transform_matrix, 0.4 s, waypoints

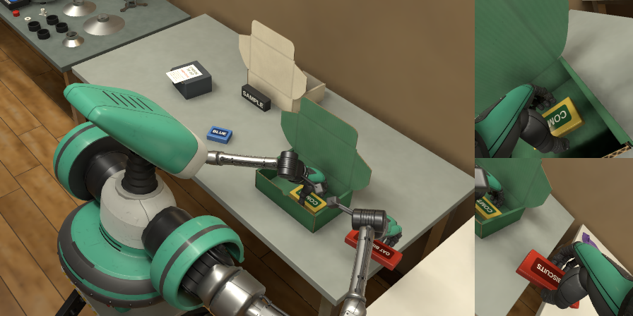R 515 -321 923, 0 0 -100, 98 17 0, 44, tips 16 15 124, 21 75 125, 5 74 125, -13 74 121, -27 70 109. L 604 -43 804, 0 0 -100, -100 0 0, 71, tips 14 -3 125, 21 -88 126, 4 -88 126, -13 -88 122, -28 -90 109. Base. Camera -352 -783 2066, 49 55 -68, 75 -66 1
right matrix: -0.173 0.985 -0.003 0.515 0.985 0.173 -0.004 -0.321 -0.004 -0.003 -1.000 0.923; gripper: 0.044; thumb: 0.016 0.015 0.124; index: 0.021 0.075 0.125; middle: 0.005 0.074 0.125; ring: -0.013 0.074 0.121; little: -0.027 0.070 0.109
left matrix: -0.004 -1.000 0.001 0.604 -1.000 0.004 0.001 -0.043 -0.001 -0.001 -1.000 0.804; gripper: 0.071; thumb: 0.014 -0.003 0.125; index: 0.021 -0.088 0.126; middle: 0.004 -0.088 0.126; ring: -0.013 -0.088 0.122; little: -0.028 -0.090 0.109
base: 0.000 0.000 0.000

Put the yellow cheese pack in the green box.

right matrix: -0.173 0.985 -0.003 0.515 0.985 0.173 -0.004 -0.321 -0.004 -0.003 -1.000 0.924; gripper: 0.029; thumb: 0.015 0.029 0.122; index: 0.021 0.067 0.124; middle: 0.005 0.070 0.124; ring: -0.013 0.072 0.121
left matrix: -0.004 -1.000 0.001 0.603 -1.000 0.004 0.001 -0.043 -0.001 -0.001 -1.000 0.826; gripper: 0.072; thumb: 0.015 -0.003 0.125; index: 0.021 -0.090 0.126; middle: 0.004 -0.091 0.126; ring: -0.013 -0.091 0.122; little: -0.027 -0.092 0.108
